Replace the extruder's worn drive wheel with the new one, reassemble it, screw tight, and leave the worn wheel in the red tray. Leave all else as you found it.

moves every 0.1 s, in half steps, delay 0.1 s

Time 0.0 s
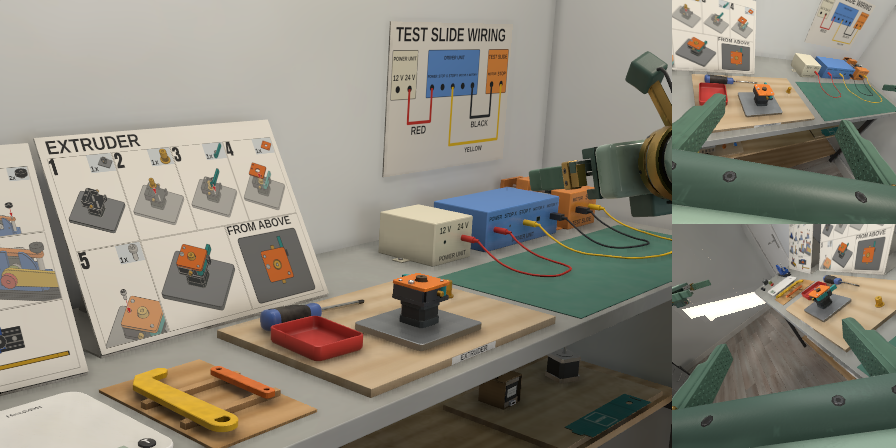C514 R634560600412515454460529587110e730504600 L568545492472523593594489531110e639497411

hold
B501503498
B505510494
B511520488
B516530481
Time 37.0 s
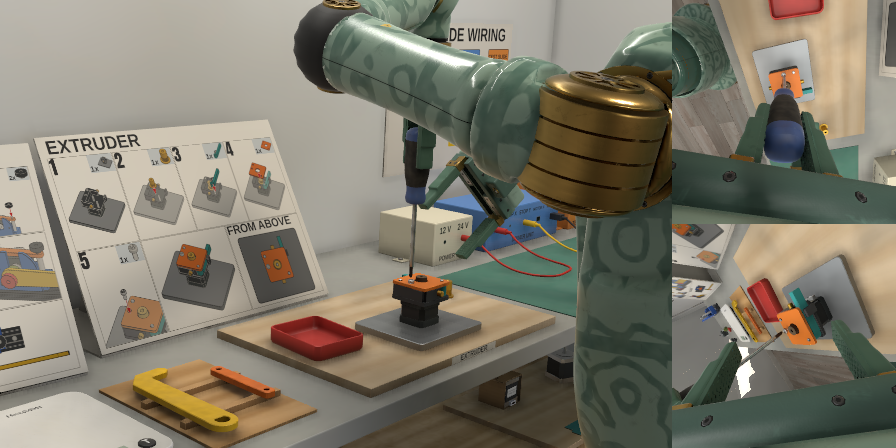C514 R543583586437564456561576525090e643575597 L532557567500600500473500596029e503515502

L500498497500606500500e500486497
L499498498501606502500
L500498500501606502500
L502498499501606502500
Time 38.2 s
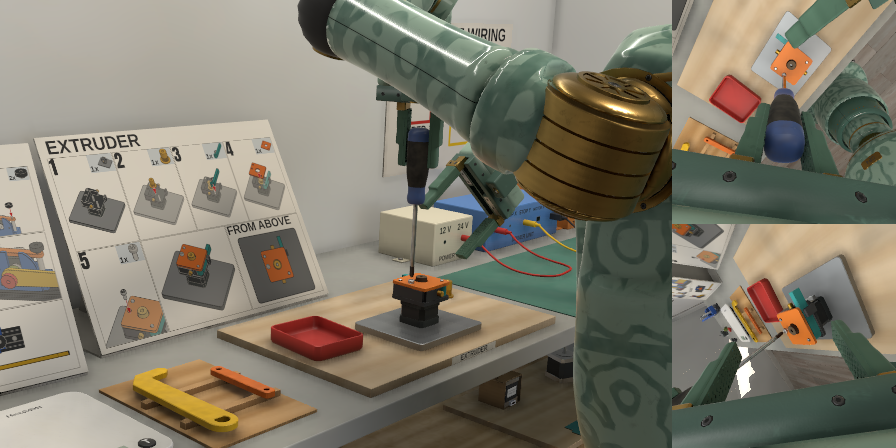C514 R543583586437564456561576525090e643575597 L532557567500600500590500456029e504506500

L500498500500606500500
L500498500500606500500
L499498498501606502500
L500498500501606502500
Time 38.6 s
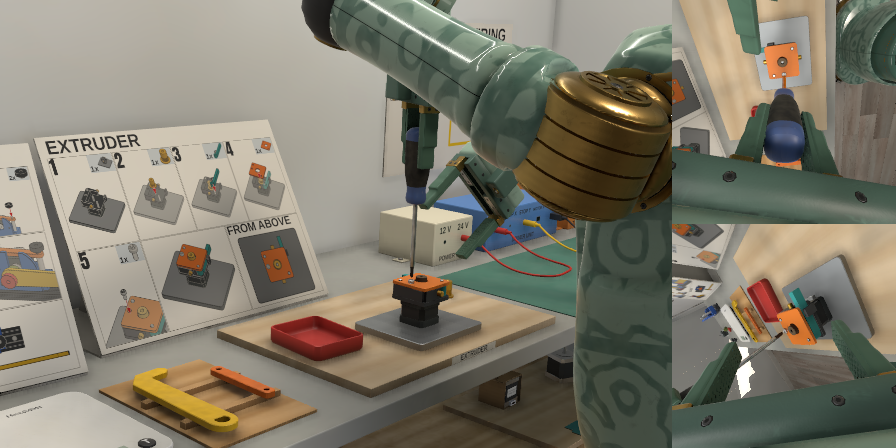C514 R543583586437564456561576525090e643575597 L531557567500600500534500406029e505504499

L502498499500606500500
L502500499498598501500
L500498500500564500500
L500498500500526500500
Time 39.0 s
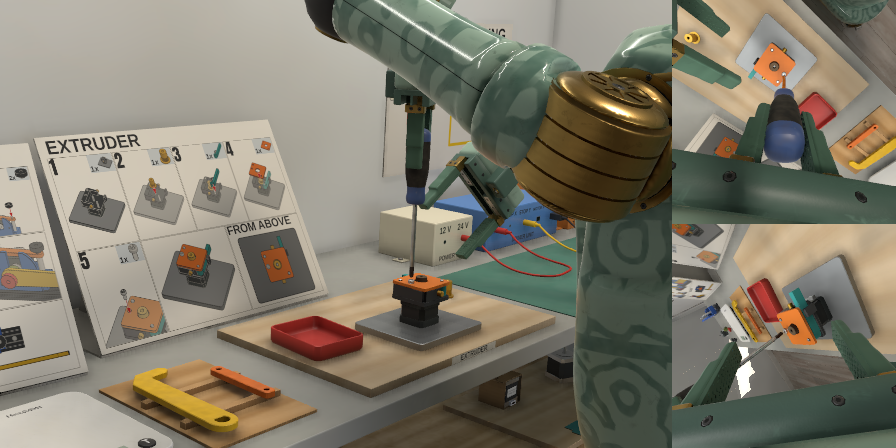C514 R543583586437564456561576525090e643575597 L531557567500600500462500408029e506502499

hold
hold
L502500499
L502504499e496510501
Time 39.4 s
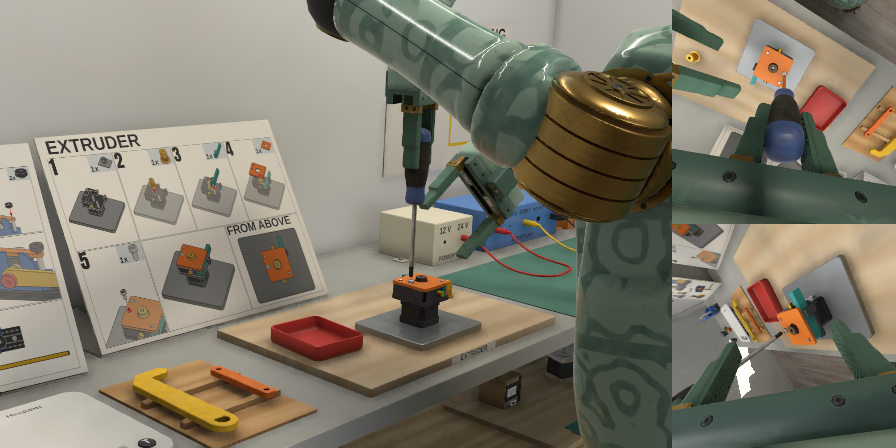C514 R543583586437564456561576525090e643575597 L531557567500600500451500413029e506502499

L502506499
L502506499
L502506499500494500500
L502506499500482500500
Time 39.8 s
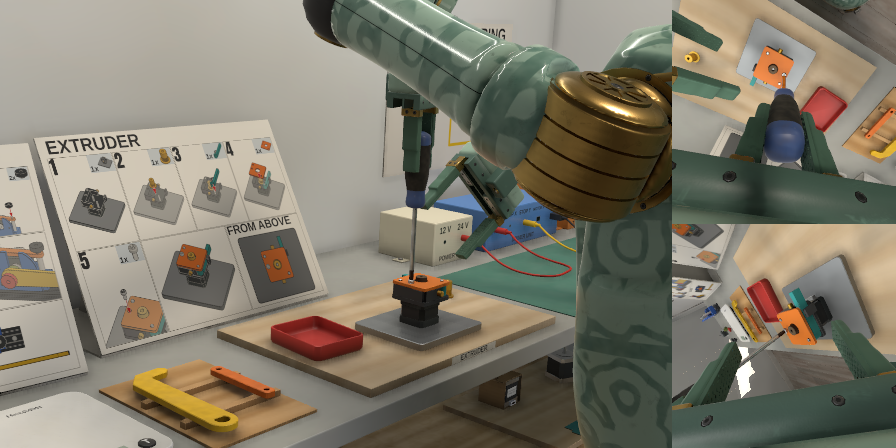C514 R543583586437565456561576525090e643575597 L532558567500600500452500413029e505503499

L499504498500450500500
L499504498500416500500
L499504498500398500500
L500504500500394500500
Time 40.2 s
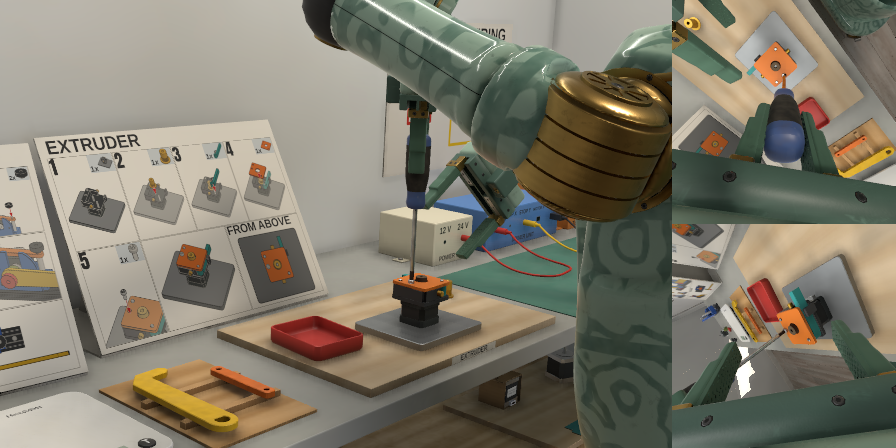C514 R543583586437564456561576525090e643575597 L532558567500600500492500400029e505504500

L500504500500392500500
L500504500500392500500
L500504497502392499500
Re500498500 L500504497502394499500e491518501
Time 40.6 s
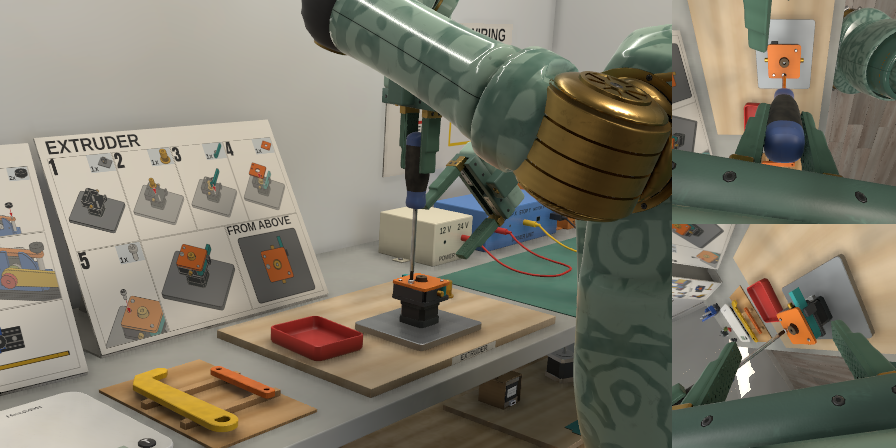C514 R543583586437564456561576525090e643575597 L532558567500600500563500423029e505505500

L500504500500394500500
L501504502499392498500
L500504500500392500500
L500504500502394499500
